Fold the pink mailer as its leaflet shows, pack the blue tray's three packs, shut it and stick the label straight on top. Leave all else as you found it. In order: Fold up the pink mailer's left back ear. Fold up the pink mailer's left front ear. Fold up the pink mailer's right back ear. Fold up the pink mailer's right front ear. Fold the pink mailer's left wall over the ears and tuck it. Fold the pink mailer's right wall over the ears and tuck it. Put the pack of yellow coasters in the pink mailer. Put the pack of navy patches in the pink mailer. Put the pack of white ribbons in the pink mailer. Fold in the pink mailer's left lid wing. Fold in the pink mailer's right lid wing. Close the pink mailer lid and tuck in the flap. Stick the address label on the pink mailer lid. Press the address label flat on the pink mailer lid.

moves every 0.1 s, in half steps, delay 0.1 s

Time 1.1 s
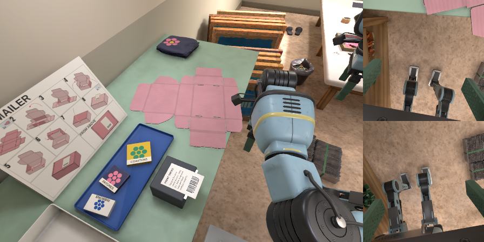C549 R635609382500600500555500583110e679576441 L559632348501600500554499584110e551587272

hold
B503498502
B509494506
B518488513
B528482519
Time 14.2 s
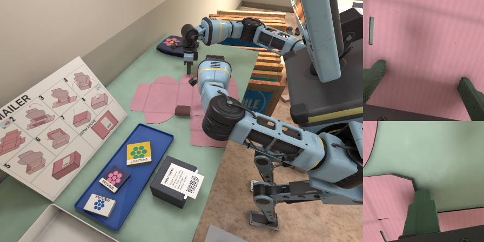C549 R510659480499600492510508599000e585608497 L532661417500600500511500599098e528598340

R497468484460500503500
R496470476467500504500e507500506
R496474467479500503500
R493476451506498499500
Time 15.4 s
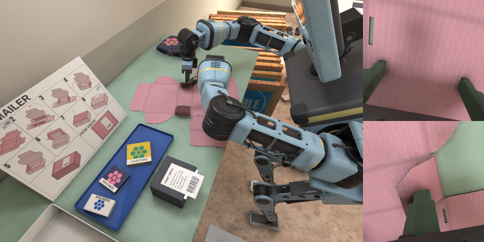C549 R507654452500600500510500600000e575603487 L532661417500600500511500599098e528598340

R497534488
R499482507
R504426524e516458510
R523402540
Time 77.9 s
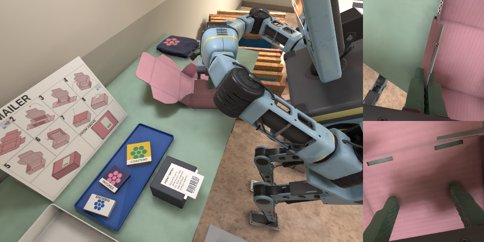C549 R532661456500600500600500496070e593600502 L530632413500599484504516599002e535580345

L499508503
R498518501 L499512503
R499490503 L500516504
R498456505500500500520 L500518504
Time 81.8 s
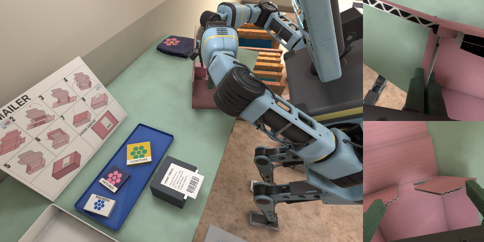C549 R542641472518598499598482495110e602593506 L530632413500599484504516599002e535580345

R486508504499500503500
R469502503500500504500
R460500503500500511500e490492493
R462506504502500514500
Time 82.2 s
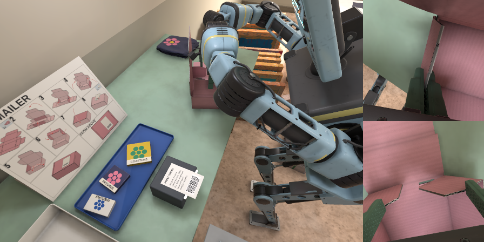C549 R541642473511599499599489495109e603594507 L530632413500599484504516599002e535580345

R475512503501500513500
R487516501501500506484
R493520503
R493522503501500502476
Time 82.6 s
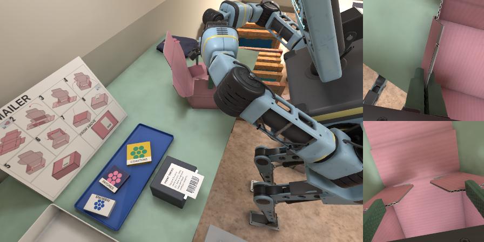C549 R535641473501600500600499495102e603593506 L530632413500599484504516599002e535580345

R493524503
R495524502501500502484
R497526503
R499524503500500500487
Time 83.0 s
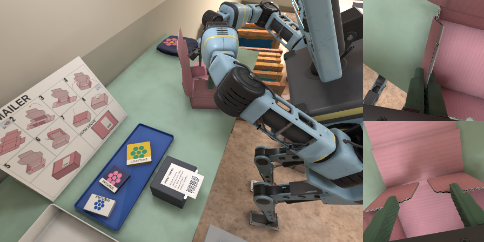C549 R534642473500600500600500495063e602594506 L530632413500599484504515599002e535580345

R499528503
R497524503499500498492
R497526503
R497522503500500500495
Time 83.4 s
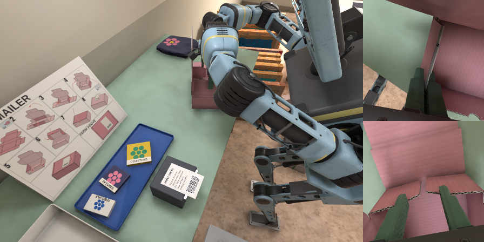C549 R534644473500600500600500495041e603594507 L530632413500599485504515599002e535580345

R497524503
R495524504502500499493
R495526504
R493526503
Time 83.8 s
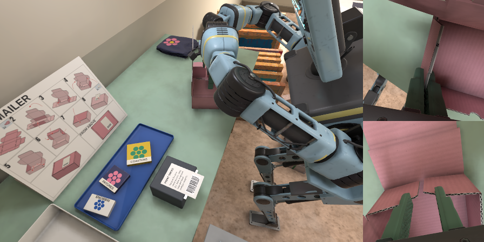C549 R534644473500600500600500495030e603595507 L530632413500599485504515599002e535580345

R493526503
hold
hold
L500512504
L500506504506502499540
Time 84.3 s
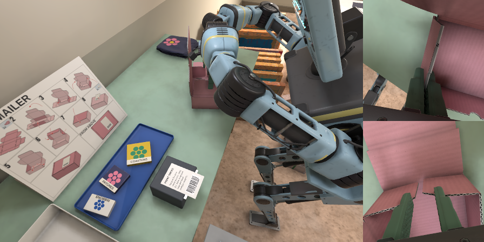C549 R534645473500600500600500495030e603595507 L530632413500599485504515599002e535580345

L497502503525502497540
L496498500545500497540
L494494487552498498540
L497494479551500497540
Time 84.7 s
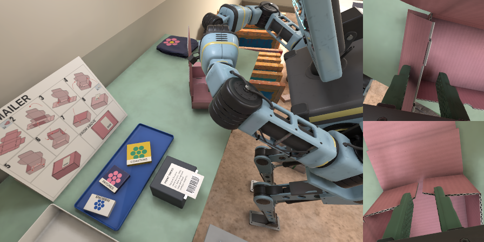C549 R534645473501600500600499495030e602595507 L530631413501600507504493600043e531581335

L496494476551500497540e474528380
L494496472553500496540e483534376
L495500469551500497530e490548381
L496504471544500495500e497552398
